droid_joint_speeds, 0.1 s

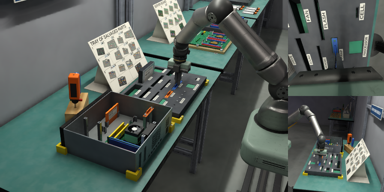R joints 0 45 -34 98 33 48 43, 535 -224 55, 0 0 -100, -100 3 0, 2. Torso joints 502. Base. Camera 92 1221 800, 35 -80 -49, -91 -42 3

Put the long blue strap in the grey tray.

[0.00, 0.00, 0.00, 0.00, 0.00, 0.01, 0.00, 0.84, 0.000, 0.000, 0.000, 0.00]
